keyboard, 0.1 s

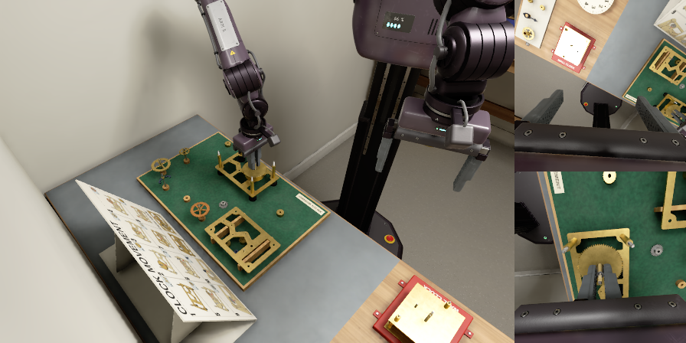R -20 703 724, 0 100 0, -73 0 -69, 10. L 257 404 390, 0 100 0, -92 0 38, 110. Base. Camera 811, -1 71 70, 100 2 0

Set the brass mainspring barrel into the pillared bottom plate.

R> f2 x10
